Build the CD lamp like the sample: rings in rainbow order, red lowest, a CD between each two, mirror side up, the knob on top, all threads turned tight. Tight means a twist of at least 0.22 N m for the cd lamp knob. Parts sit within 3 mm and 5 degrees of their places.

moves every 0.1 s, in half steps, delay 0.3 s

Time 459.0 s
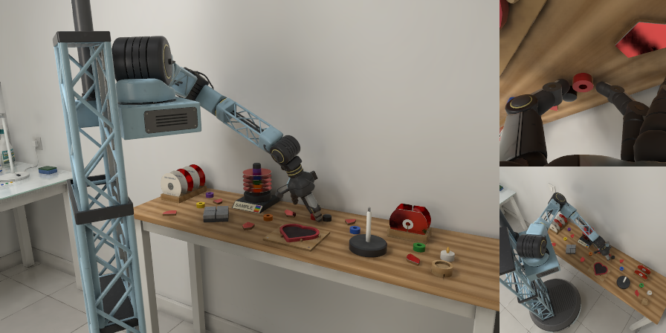C515 R557645621540591512478497598043t500466676i530625657m500532678r470625657e442527666

Rt500504500m500496500
Rm500496500
Rt500504500m500495500
Rt500504500m500496500
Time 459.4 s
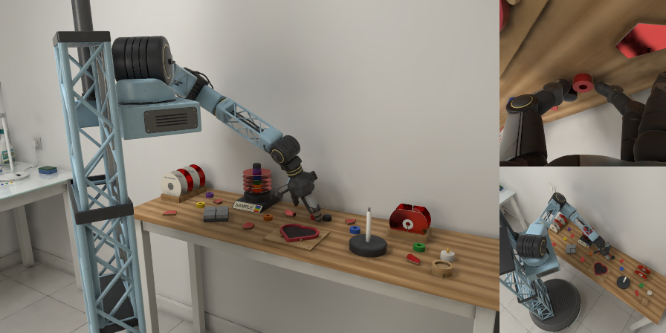C515 R557645621539591512478497598040t500468676i530619662m500530678r470619662e442527666

Rt500501500m500499500
Rt500503499i500504497m500495498r500504497
Rt500506498i500499500m500490497r500499500
R500496500t500507498i500495504m500489497r500495504
R500480498t500508498i500492506m500489497r500492506
R503458493i500492506m500489497r500492506
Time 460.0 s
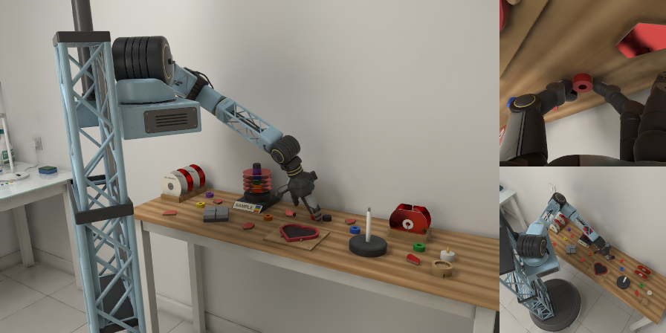C515 R557645621539591512478497598032t500471676i530620662m500527678r470620662e442527666

R512438477i500492505r500492505
R520428457i500492505r500492505
R530428435500502500500i500492505r500492505
R537432419500506500500i500492505r500492505
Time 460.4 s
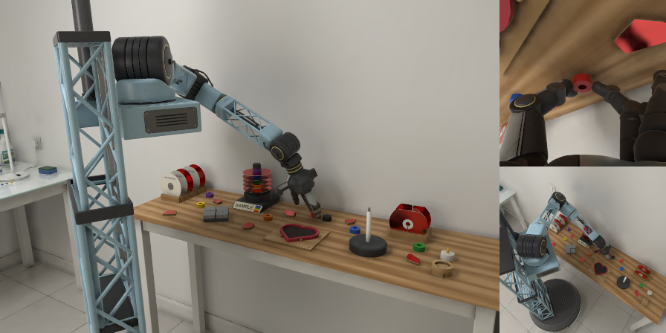C515 R557641621540591512478497598030t500472675i530613666m500525678r470613666e442524666

R542438412500510500500
R542444410500512500500
R543450406500512500500
R545452406500512500500
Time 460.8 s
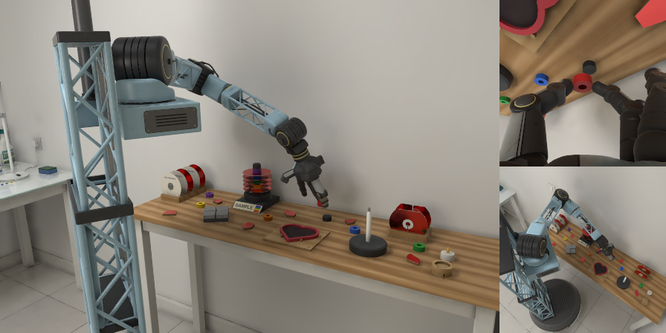C515 R562626609540591511480497598030t500472675i530603673m500526678r470603673e450518666

R544454404498512500500
R544456404500512500500
R544458402500514498500
R544462402500514498500e581492464
